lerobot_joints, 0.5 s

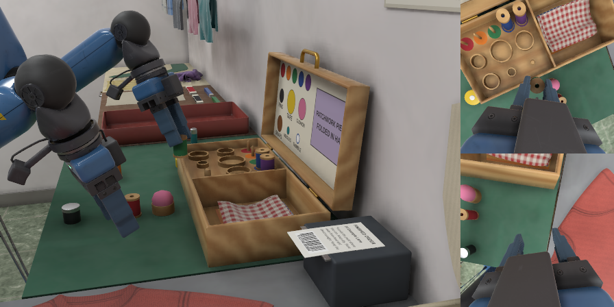R joints 29 -6 124 16 -105 -43, 413 -333 853, 32 12 -94, 34 -94 0, 60. L joints -32 19 101 1 -96 -1, 530 -73 895, 33 -22 -92, -56 -83 0, 29. Torso joints 642. Base. Camera 453 -1056 1177, 17 94 -31, 98 -19 -3
{"right_j1.pos": 28.8, "right_j2.pos": -5.5, "right_j3.pos": 124.4, "right_j4.pos": 15.5, "right_j5.pos": -104.9, "right_j6.pos": -42.8, "right_grip.pos": 64, "left_j1.pos": -32.4, "left_j2.pos": 18.6, "left_j3.pos": 101.1, "left_j4.pos": 0.6, "left_j5.pos": -96.0, "left_j6.pos": -1.4, "left_grip.pos": 31, "t1.pos": 642.3, "forward.pos": 0.0, "left.pos": 0.0, "turn_left.pos": 0.0}

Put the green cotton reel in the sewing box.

{"right_j1.pos": 28.8, "right_j2.pos": -5.5, "right_j3.pos": 124.4, "right_j4.pos": 15.5, "right_j5.pos": -104.9, "right_j6.pos": -42.8, "right_grip.pos": 64, "left_j1.pos": -20.9, "left_j2.pos": 30.6, "left_j3.pos": 82.1, "left_j4.pos": 9.8, "left_j5.pos": -90.8, "left_j6.pos": -23.1, "left_grip.pos": 0, "t1.pos": 642.3, "forward.pos": 0.2, "left.pos": 0.0, "turn_left.pos": 0.0}
